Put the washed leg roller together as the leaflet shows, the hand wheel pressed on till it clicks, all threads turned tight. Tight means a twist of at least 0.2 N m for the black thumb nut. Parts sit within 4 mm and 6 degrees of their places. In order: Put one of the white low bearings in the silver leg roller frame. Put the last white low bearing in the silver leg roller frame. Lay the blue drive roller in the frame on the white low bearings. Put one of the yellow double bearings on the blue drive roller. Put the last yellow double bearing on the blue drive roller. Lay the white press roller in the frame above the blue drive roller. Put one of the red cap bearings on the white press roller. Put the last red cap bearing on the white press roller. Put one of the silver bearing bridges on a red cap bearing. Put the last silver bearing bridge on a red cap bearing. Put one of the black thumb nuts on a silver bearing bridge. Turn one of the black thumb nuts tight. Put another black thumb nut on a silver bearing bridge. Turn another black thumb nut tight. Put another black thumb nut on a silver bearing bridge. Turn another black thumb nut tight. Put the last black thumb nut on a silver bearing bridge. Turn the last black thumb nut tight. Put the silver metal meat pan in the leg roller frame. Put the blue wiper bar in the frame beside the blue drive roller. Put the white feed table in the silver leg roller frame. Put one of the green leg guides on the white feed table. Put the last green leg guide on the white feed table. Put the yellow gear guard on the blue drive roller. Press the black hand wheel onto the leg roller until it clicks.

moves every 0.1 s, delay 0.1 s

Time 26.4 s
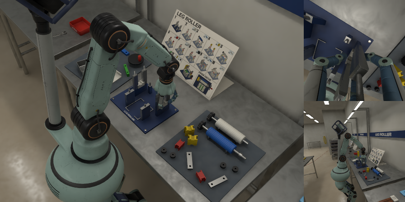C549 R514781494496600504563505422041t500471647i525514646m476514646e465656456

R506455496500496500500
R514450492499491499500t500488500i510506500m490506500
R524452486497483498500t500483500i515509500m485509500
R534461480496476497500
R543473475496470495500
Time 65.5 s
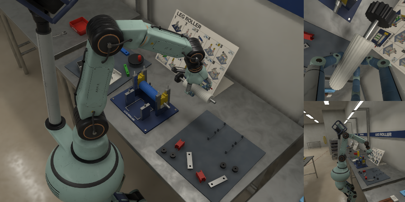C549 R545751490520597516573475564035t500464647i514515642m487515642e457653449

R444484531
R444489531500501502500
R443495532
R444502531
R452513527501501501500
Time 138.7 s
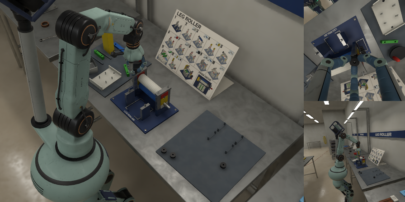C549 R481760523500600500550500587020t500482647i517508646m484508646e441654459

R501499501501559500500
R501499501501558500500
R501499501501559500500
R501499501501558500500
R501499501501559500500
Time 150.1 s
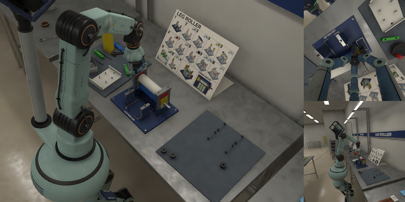C549 R481761523500600500556500583018t500483646i516508646m486508646e441654459

R500499502501554500500
R500499502501548500500
R500499502501536500500
R501499502501529500500
R501499502501526500500i473489483m522487485
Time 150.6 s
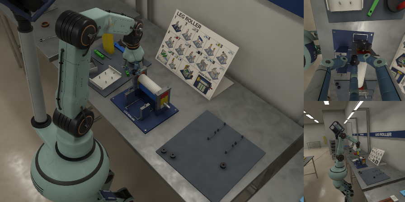C549 R481761523500600500599500513018t500483646i517508646m486508646e441654458

R501499503500526500500
R501499503500525500500
R501499502501521500500
R502499502501515499500
R502499503500511499500i472491483m521485485
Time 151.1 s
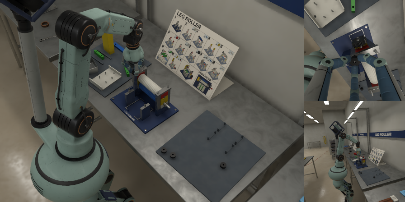C549 R480761523500600500595500469018t500483646i517507646m487509646e441654458

R502499503500509500500
R502499503501508500500
R502499502501509500500
R502499502500509500500i471492483m520484485
R501500501500500500500
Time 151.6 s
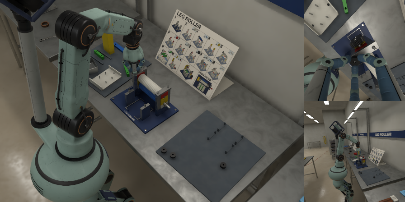C549 R480761523500600500589500454018t500483646i517507646m487509646e441654459

hold
hold
hold
hold
R501500501500502500500
R501500501500509500500
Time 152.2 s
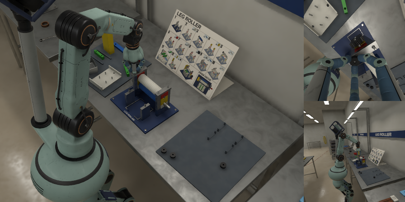C549 R480761523500600500589500455018t500483645i517508646m487509646e441654458

R501500501500517500500t501518491i471492483m520483486
R501500501500521500500
R501500501500521500500
R501500500500513500500t501518491i470493483
hold
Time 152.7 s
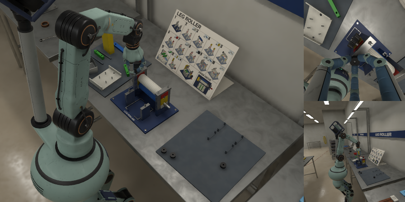C549 R480761523500600500572500430018t500483646i517507646m487509646e441654458

Rt501518490i469494482m518482485
hold
Rt501514493i477492487m514486490
Rt500505498i491499497m505495497
Rt500499500i501501500m499501500
Rt500497500i502502500m497501500
Rt500495500i503503500m496502500
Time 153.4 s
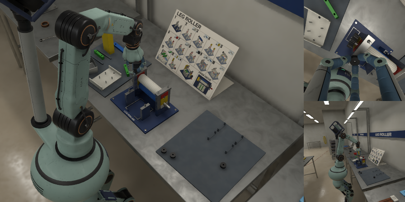C549 R480761523500600500571500429022t500481646i520507647m486511646e441654458

Rm497501500
hold
Ri501502500m497501500
R500498500i500502499m496501500
R500489500t500499501i499502500
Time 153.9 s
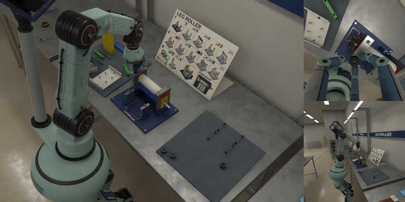C549 R480761523500600500570500429030t500477646i522511647m482512646e441654458

R503480497t500496501i502502500m496501501
R511479487500496500500i502502500
R522482476500492500500m497501500
R532488466500489500500
R540494457499486500500
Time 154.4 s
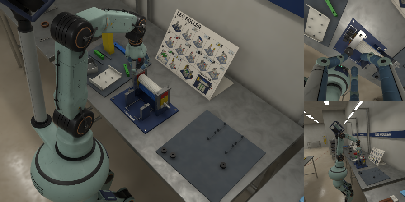C549 R487752515500600501576501435037t500473647i523513646m477513646e437653452

R543498453499485499500
R543501454499485499500
R544504453499484499500
R544507453499484499500
R544508454499485499500
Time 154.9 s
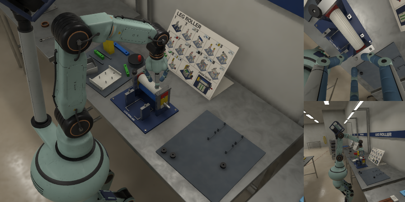C549 R510751490500600501591501459038t500473647i524513646m476514646e441653453

R544510454499485499500
R543511454499485499500
R543512454498485499500
R543514454498485500500
R543515454499485500500
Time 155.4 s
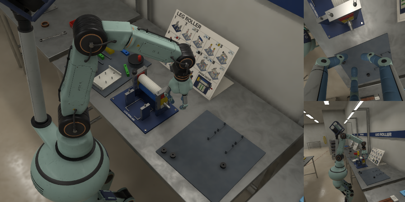C549 R534757465500600501599501486038t500473647i524513646m476514646e458658453

R543517455499485499500
R542519455499485499500
R541521456499485499500
R541523456499485499500
R540526458499486499500
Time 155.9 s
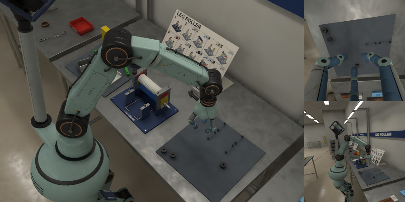C549 R556767440499600501599501515038t500473647i524513646m476514646e480669446

R539530459499487499500
R535536463500488499500
R529540470500490499500
R518536482499494499500
R508527493
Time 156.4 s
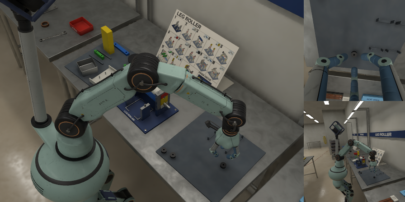C549 R574785420499600501593501536038t500473647i524513646m476514646e498686436

R502515499499499499500
R500505500
hold
hold
R500512501
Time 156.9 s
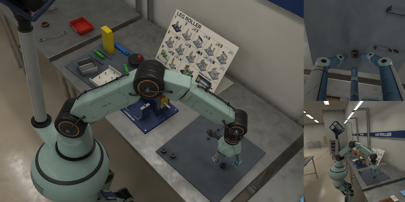C549 R575790419500600500593500537038t500473647i524513646m476514646e499688436

R500524501
R501525501
R501517501
R500509500
hold
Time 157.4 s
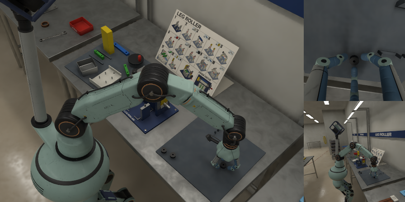C549 R575800420500600500593500537038t500473647i524513646m476514646e502692436

hold
R500500500t500507499i495498500m504497500
Rt500512499i490494500m510494500
Rt500505500
Rt500504500i496497500m504498500
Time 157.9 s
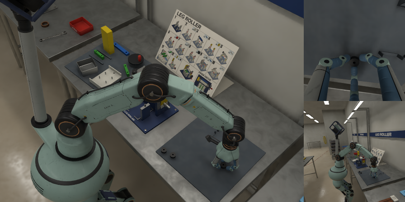C549 R575800419500600500593500537023t500481647i517510647m483510647e502692436

Ri498499499
Rt500506498i494498497m505497497
Rt500508496i490495495m510494495
Rt500509496i489494494m511494494
Rt500508496
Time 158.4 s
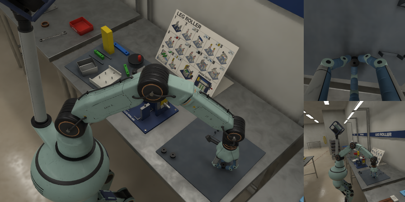C549 R575800419500600500593500537020t500483646i516510646m484509646e502692436

Ri491493495
hold
Ri491494495m509494495
hold
R500499500
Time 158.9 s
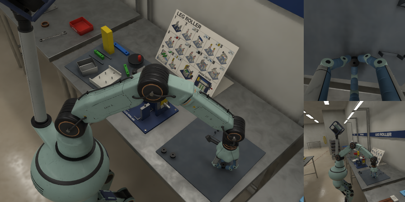C549 R575800419500600500593500537020t500482646i516509646m484509646e502692436

R499492502500498500500
R496483506500495500500
R487476517500486500500
R478473528500476500500
R472470537500468500500
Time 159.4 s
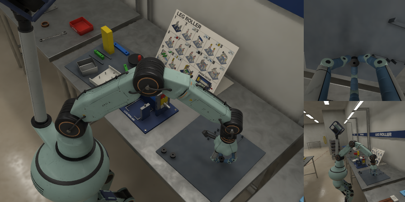C549 R570790427501600500583500556020t500482646i516509646m484509646e495683440

R469470541500465501500
R468471543500463501500
R467472544500462501500
R467474544500462501500
R467475544500462501500
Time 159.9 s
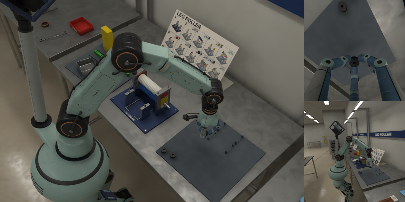C549 R553775450501600500528500596020t500482646i516509646m484509646e477668451

R467475544500462501500
R467476544500462501500
R468477544501463501500i492493496m508493496
R468477544501462501500
R468479543500463501500
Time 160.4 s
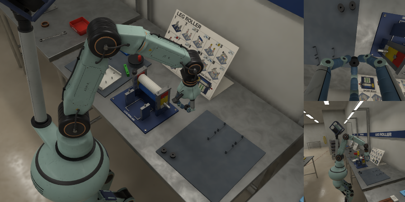C549 R535762474501600500457500590020t500482646i516509646m484509646e459659456

R468480543500463501500
R468481543500463501500
R468482543500463501500
R468483544501463501500
R468483545501462501500
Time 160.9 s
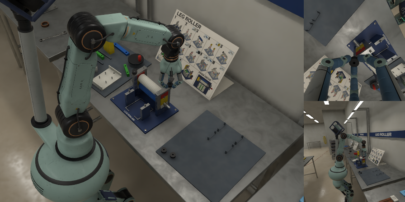C549 R517751498501600500408501539020t500482646i516508646m483508646e447655457

R468486544500462501500
R467488544500462501500
R468491544501463500500
R468496543501463501500
R472504539501467501500
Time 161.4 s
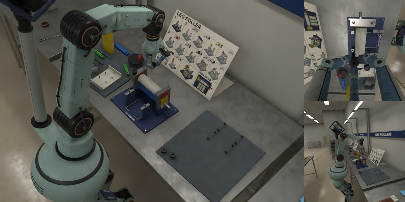C549 R499746522501600499405500469020t500482646i516508646m483508646e444655460

R477512534501472501500
R485518523501482501500
R493520511501491500500
R498513503
R499504500
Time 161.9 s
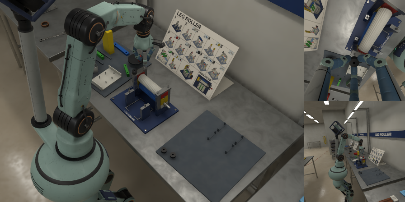C549 R492753533500600500419500442020t500482646i516508646m483508646e446657466

hold
hold
hold
R501502500500497500500
R500504500500493500500
R500505500499491500500
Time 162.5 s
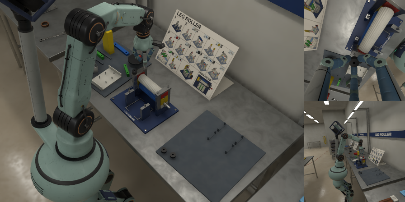C549 R492754533500600501420501439020t500482646i516508646m483508646e446657466

R500505499499492500500
R500505499500494500500
R500505500500495500500
R500505500
R500505500
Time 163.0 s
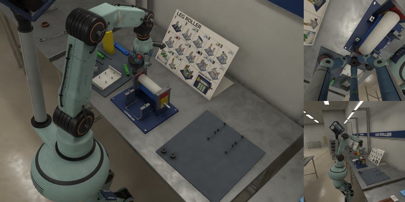C549 R492757532500600500429500430020t500482646i516508646m483508646e447658467

R500505500t500509496
R500504500
R500504500
R500505500
R500505500
